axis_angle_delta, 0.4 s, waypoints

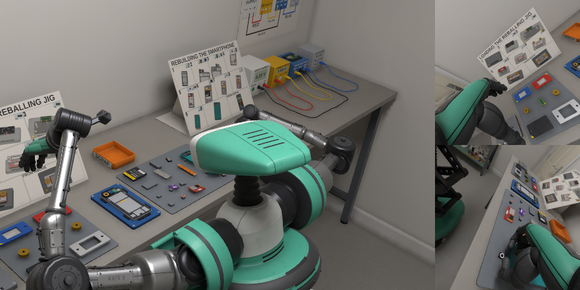R 441 -377 21, 0 0 -100, 20 98 0, 9, tips 17 30 107, 18 64 108, 7 43 74, -10 40 66, -21 40 59. L 457 301 281, 0 0 -100, -100 0 0, 96, tips 15 12 123, 21 -106 124, 4 -106 125, -13 -107 122, -28 -104 102. Base. Camera -490 939 1055, 51 -70 -50, -75 -65 12

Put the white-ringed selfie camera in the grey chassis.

right position: 0.0 0.0 -1.9; rotation: 0.02 0.18 0.98 0.2; gripper: 0.7; thumb: 0.0 0.3 -0.1; index: 0.0 -0.3 0.0; middle: 0.0 0.0 0.0; ring: 0.0 0.0 0.0; little: -0.1 0.0 0.0
left position: -0.1 0.0 0.0
base: 0.1 0.1 0.0
